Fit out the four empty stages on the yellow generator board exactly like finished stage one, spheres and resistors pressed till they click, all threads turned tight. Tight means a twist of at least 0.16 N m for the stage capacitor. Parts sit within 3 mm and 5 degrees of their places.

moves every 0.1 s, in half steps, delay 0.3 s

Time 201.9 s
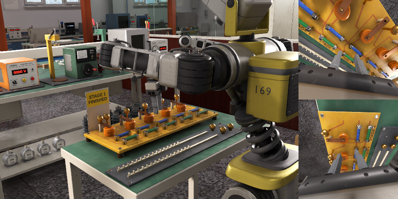C515 R539586602491599487584500446040e610547592 L511598556508600498529500596039e472531494

R611500504505474496500 L618510484500446490500
R611500504508474496500 L618512484501448491500
R611502504508474496500 L618516484503448492500
R605502502507474497500 L612520485503448492500
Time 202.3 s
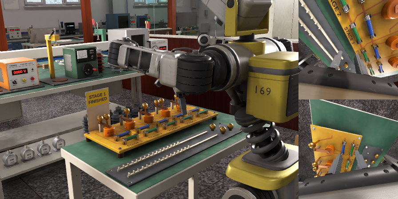C515 R563586603496599491593501464040e631545590 L537599552514599501491500600039e479530500

R595504503507474497500 L601524487503448492500e557500534
R581504502507476497500 L583526489503452492500e551502528
R564504503506482499500 L561528493505462493500e546502522
R545502502503488499500 L538528494503474495500e531510514
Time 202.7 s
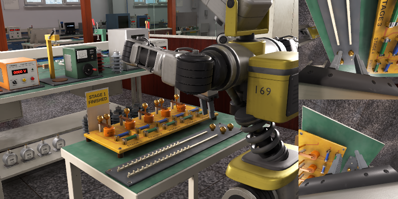C515 R584586604499600496598500480040e651541581 L558602550517598508459500591039e489531508

R528500502 L518520498502486497500
R514500500500498500500 L507514500501494498500
L502506501500498500500
hold
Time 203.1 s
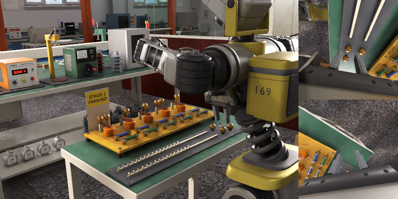C515 R599586604500600500600500494040e662538573 L573608548518597516434500575039e499532513

hold
hold
hold
L500514500
L500528500
